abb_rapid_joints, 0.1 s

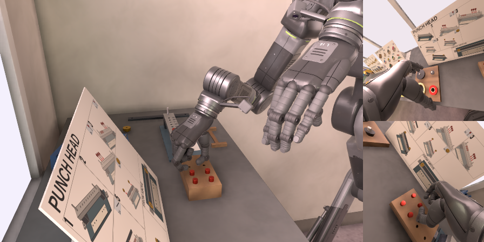R joints 5 26 -13 119 15 -81 23, 420 -238 55, 0 0 -100, 100 1 0, 14, tips 17 27 107, 17 67 108, 6 44 74, -10 41 65, -22 39 59. L joints 91 25 -86 120 56 -96 92, 414 26 258, 0 0 -100, -100 0 0, 96, tips 15 12 123, 21 -106 124, 4 -106 125, -13 -107 122, -28 -104 102. Torso joints 368. Base. Camera 810 281 462, -53 -75 -40, -82 58 -1
T_ROB_R: MoveAbsJ [5.4,26.1,-12.5,119.1,15.0,-81.5,22.5], vmax, fine, tool0;
T_ROB_R: g_MoveTo 13.7;
T_ROB_R: Set_thumb [17.5,26.5,106.6];
T_ROB_R: Set_index [17.5,66.7,107.8];
T_ROB_R: Set_middle [6.5,43.7,74.1];
T_ROB_R: Set_ring [-9.6,40.6,65.5];
T_ROB_R: Set_little [-21.6,39.4,59.1];
T_ROB_L: MoveAbsJ [91.2,25.0,-86.2,120.1,55.9,-95.7,92.2], vmax, fine, tool0;
T_ROB_L: g_MoveTo 96.0;
T_ROB_L: Set_thumb [15.0,12.0,123.1];
T_ROB_L: Set_index [21.1,-105.6,124.2];
T_ROB_L: Set_middle [4.0,-106.2,125.3];
T_ROB_L: Set_ring [-12.6,-106.9,121.5];
T_ROB_L: Set_little [-28.2,-104.4,102.2];
Set_torso [368.3];
Set_base [0.0,0.0,0.0];

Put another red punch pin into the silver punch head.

T_ROB_R: MoveAbsJ [4.6,26.0,-12.6,118.5,14.5,-79.9,22.5], vmax, fine, tool0;
T_ROB_R: g_MoveTo 13.8;
T_ROB_R: Set_thumb [17.4,26.5,106.7];
T_ROB_R: Set_index [18.0,67.1,107.7];
T_ROB_R: Set_middle [6.5,43.7,74.3];
T_ROB_R: Set_ring [-9.6,40.7,65.4];
T_ROB_R: Set_little [-21.5,40.0,58.3];
